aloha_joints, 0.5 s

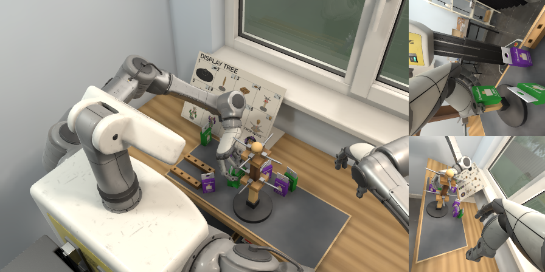R joints 51 77 -48 129 80 -56 13, 568 -244 353, 0 0 -100, 64 77 0, 82, tips 11 2 134, 26 99 135, 7 100 135, -11 43 71. L joints 70 43 -102 69 -33 76 1, 538 91 157, -2 -63 -78, 100 -2 -1, 40, tips 14 -23 134, 26 -79 136, 7 -79 135, -11 -47 60. Torso joints 863. Base. Camera -141 -380 1192, 51 47 -72, 63 -77 -5
[1.223, 0.745, -1.775, 1.207, -0.582, 1.320, 0.017, 0.39, 0.014, -0.023, 0.134, 0.026, -0.079, 0.136, 0.007, -0.079, 0.135, -0.011, -0.047, 0.060, 0.882, 1.351, -0.829, 2.245, 1.393, -0.970, 0.236, 0.79, 0.011, 0.002, 0.134, 0.026, 0.099, 0.135, 0.007, 0.100, 0.135, -0.011, 0.043, 0.071, 0.863, 0.000, 0.000, 0.000]

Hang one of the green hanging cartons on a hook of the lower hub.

[1.221, 0.742, -1.774, 1.206, -0.583, 1.317, 0.017, 0.24, 0.014, -0.026, 0.134, 0.026, -0.077, 0.136, 0.007, -0.077, 0.135, -0.011, -0.047, 0.060, 0.882, 1.351, -0.829, 2.245, 1.393, -0.970, 0.236, 0.79, 0.011, 0.001, 0.134, 0.026, 0.099, 0.135, 0.007, 0.100, 0.135, -0.011, 0.043, 0.071, 0.863, 0.000, 0.000, 0.000]
